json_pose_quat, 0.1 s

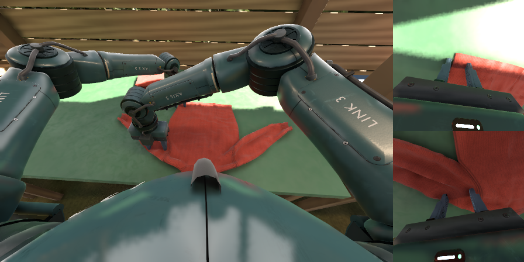R 356 164 14, 1 1 -100, -1 -100 -1, 50. L 597 108 15, 15 -8 -99, -2 -100 7, 33. Base. Head 3 52. Camera 104 3 434, 62 3 -78, 5 -100 0
{"right": {"position": [0.356, 0.164, 0.014], "rotation": [0.003, -1.000, 0.006, -0.004], "gripper": 0.050}, "left": {"position": [0.597, 0.108, 0.015], "rotation": [0.038, 0.996, -0.007, 0.076], "gripper": 0.033}, "base": [0.000, 0.000, 0.000], "head": [0.050, 0.901]}

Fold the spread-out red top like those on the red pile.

{"right": {"position": [0.356, 0.161, 0.011], "gripper": 0.040}, "left": {"position": [0.597, 0.105, 0.012], "rotation": [0.043, 0.996, -0.007, 0.075], "gripper": 0.026}}
